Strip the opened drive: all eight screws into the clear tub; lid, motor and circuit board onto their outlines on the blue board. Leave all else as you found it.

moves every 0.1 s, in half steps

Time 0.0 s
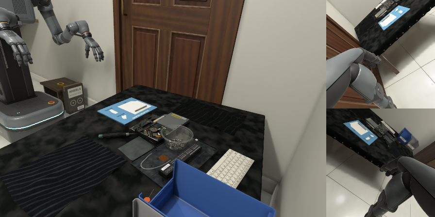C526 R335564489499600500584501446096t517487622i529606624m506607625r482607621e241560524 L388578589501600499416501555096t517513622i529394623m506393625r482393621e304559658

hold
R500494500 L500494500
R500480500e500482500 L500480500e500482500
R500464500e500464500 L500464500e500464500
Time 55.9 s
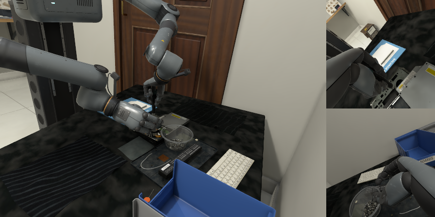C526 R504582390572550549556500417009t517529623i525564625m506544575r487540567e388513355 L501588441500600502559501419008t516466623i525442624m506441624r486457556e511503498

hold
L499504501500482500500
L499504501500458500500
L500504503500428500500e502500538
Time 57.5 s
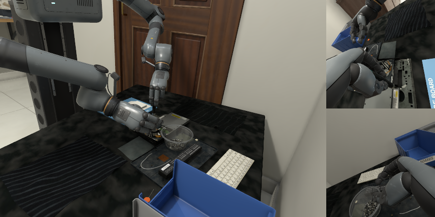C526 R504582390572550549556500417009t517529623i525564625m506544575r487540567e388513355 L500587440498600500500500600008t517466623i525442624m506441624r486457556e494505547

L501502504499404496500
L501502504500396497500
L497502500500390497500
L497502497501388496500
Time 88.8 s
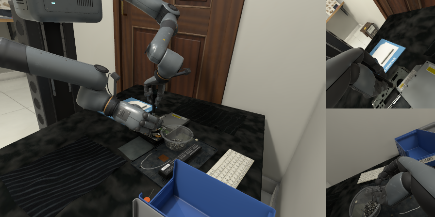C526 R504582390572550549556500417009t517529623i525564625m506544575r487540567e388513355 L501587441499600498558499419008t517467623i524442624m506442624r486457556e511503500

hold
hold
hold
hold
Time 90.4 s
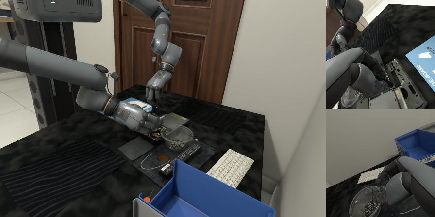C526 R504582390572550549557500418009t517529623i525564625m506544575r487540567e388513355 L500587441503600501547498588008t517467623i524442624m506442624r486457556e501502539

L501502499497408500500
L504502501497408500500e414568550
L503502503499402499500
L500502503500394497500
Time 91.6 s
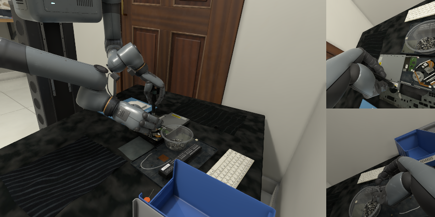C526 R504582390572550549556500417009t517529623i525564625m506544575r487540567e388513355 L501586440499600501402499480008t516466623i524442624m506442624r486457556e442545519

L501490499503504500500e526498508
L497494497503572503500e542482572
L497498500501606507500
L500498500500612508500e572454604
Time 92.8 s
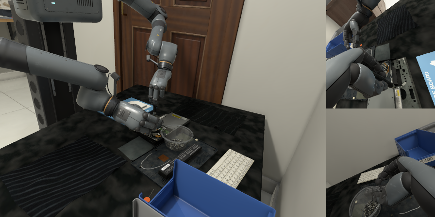C526 R504582390572550549556500417009t517529623i525564625m506544575r487540567e388513355 L501586440499600504535497594008t516466623i524442624m506442624r486457556e497504544

L491494494494598506500
L496498499494606506500
L503500503494612506500
L503500503496614507500
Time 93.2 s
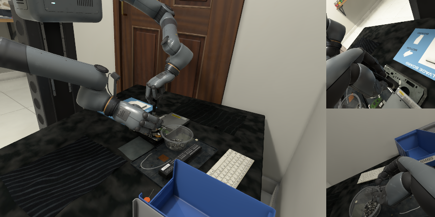C526 R504582390572550549556500417009t517529623i525564625m506544575r487540567e388513355 L501586441499600501591501541008t516466623i524442624m506442624r486457556e506503529

L503498500496616507500e525510401
L503498500496616504500
L501498499496616501500
L499500499494614500500e509496422
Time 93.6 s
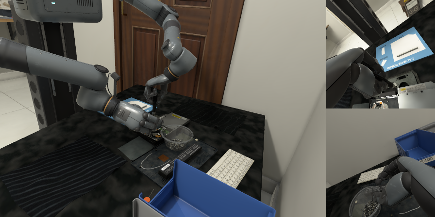C526 R504582390572550549556500417009t517529623i525564625m506544575r487540567e388513355 L502586441497600500591503458008t516466623i524442624m506442624r486457556e510505509

L497500500496606499500
L497502500497578497500
L497504500497546497500
L497504500
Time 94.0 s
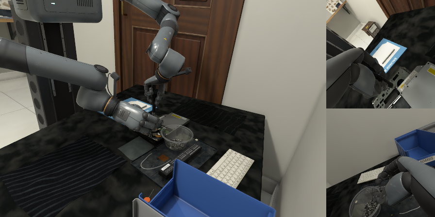C526 R504582390572550549556500417009t517529623i525564625m506544575r487540567e388513355 L501587441498600498559500419008t516466623i524442624m506442624r486457556e511504501

L499504501500506497500
hold
L499500499500500500500
hold
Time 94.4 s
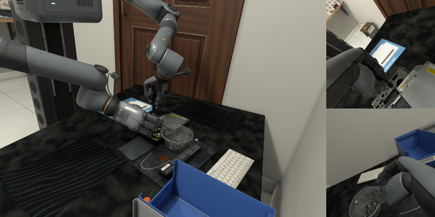C526 R504582390572550549556500417009t517529623i525564625m506544575r487540567e388513355 L501587441499600498558499419008t516466623i524442624m506442624r486457556e511504500

hold
hold
hold
hold
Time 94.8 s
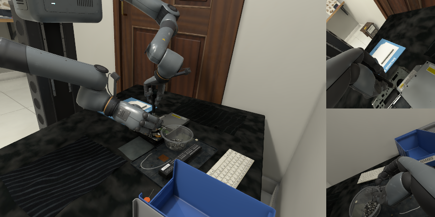C526 R504582390572550549556500417009t517529623i525564625m506544575r487540567e388513355 L501587441499600498558499419008t516466623i524442624m506442624r486457556e511504500

hold
hold
hold
L499502501500482500500
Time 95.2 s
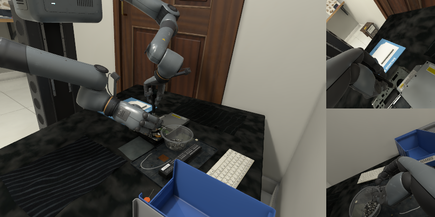C526 R504582390572550549556500417009t517529623i525564625m506544575r487540567e388513355 L501587441499600498560499420008t516466623i524442624m506442624r486457556e511504500

L499504501500458500500
L499504501500428500500
L499502501500402500500
L499502501500390500500e494498578
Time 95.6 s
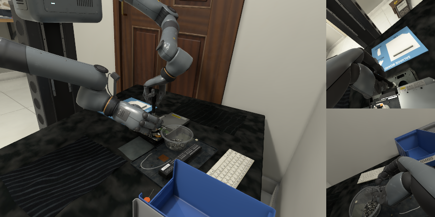C526 R504582390572550549556500417009t517529623i525564625m506544575r487540567e388513355 L501588441500600498595499467008t516466623i524442624m506442624r486457556e510505509

L499502501500390500500
L497502500500390500500
L496502499499388499500
L497502497499388499500
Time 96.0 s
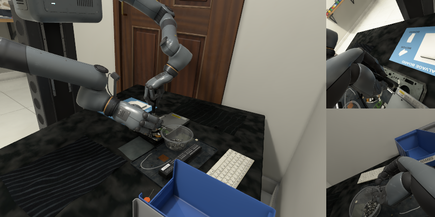C526 R504582390572550549557500418009t517529623i525564625m506544575r487540567e388513355 L500587441502600499588498548008t516466623i524442624m506442624r486457556e506504527

L496502496499392499500
L497502497499398499500
L497502497499406499500
L501502499499408499500
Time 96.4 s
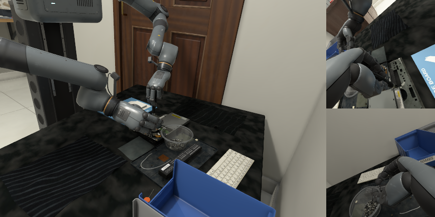C526 R504582390572550549557500418009t517529623i525564625m506544575r487540567e388513355 L500587440502600501532498595008t516466623i524442624m506442624r486457556e499503542

L504502501499408499500e413568549
L503502503499402499500
L500502503499394496500
L499502501499390496500
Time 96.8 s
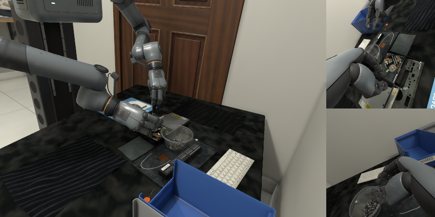C526 R504582390572550549556500417009t517529623i525564625m506544575r487540567e388513355 L500586440501600502458499591008t516466623i524442624m506442624r486457556e476521549

L499502499500388497500
L499502496501388496500
L499504496503388497500
L499504499503388497500
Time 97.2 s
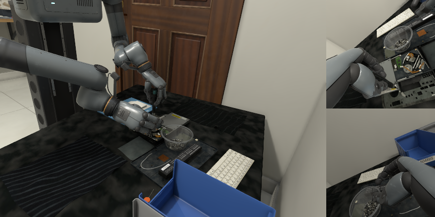C526 R504582390572550549556500417009t517529623i525564625m506544575r487540567e388513355 L501586440499600502405499530008t516466623i524442624m506442624r486457556e448540534

L500502500503390497500e457534396
L500498500501410499500e508518424
L503492500501442499500e522508452
L499490499501504501500e514498503
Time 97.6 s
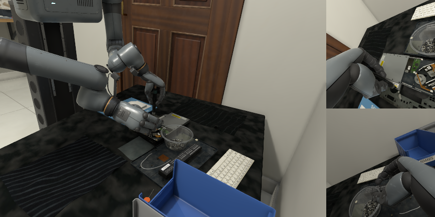C526 R504582390571550549556500417009t517529623i525564625m506544575r487540567e388513355 L501585440498600501403499476008t516466623i524442624m506441624r486457556e445545518

L494494497503570503500
L497498500501606504500
L503498500499614507500
L504498499499614507500e591438595
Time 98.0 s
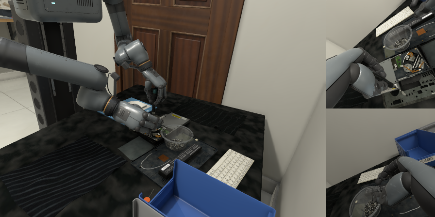C526 R504582390571550549557500417009t517529623i525564625m506544575r487540567e388513355 L501585440497600504413496549008t516466623i524442624m506441624r486457556e454539535

L503496500497616506500
L503496503496616507500
L504498504494614506500
L506496503493608504500
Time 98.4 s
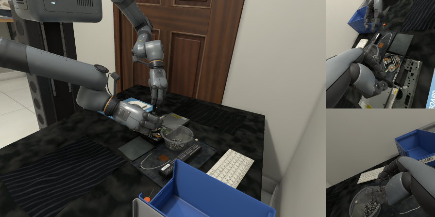C526 R504582390572550549556500417009t517529623i525564625m506544575r487540567e388513355 L501586440499600505481495598008t516466623i524442624m506441624r486457556e479520548

L506496500494600506500
L501496496494596506500
L497496494494594506500
L493494496496598504500
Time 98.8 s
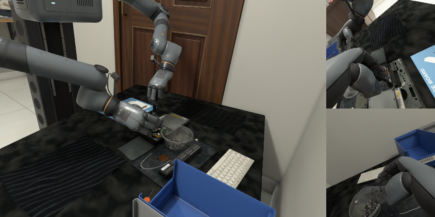C526 R504582390572550549556500417009t517529623i525564625m506544575r487540567e388513355 L501586440499600503550498586008t516466623i524442624m506441624r486457556e500503541

L496496499494608506500
L503500503494614506500
L506500503496614507500
L504500501497616506500e527506401
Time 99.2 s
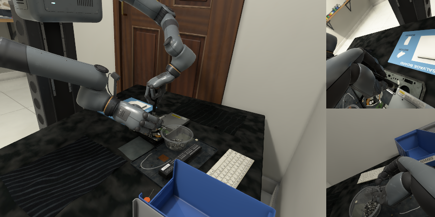C526 R504582390572550549556500417009t517529623i525564625m506544575r487540567e388513355 L501586441498600501598502520008t516466623i525442624m506441624r486457556e507504524

L501498499496616504500
L501498499496614501500
L500498500494616500500e508494421
L499500501496606499500
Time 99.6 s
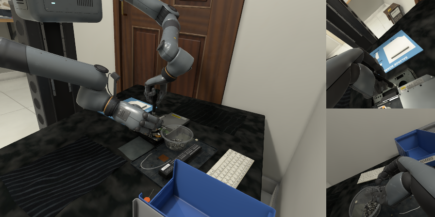C526 R504582390572550549556500417009t517529623i525564625m506544575r487540567e388513355 L502586441497600499585502448008t516466623i525442624m506441624r486457556e510504506

L497502500497578497500
L496504501499546496500
L497504500500520497500
hold
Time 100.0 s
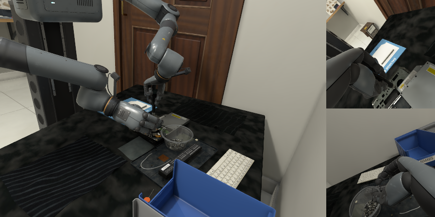C526 R504582390572550549556500417009t517529623i525564625m506544575r487540567e388513355 L501587441499600499558500419008t516466623i525442624m506441624r486457556e511503500

L500502500
hold
hold
hold
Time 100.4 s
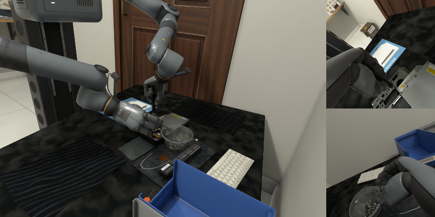C526 R504582390572550549556500417009t517529623i525564625m506544575r487540567e388513355 L501587441499600499559500419008t516466623i524442624m506441624r486457556e510504500

hold
hold
hold
L500502500500482500500
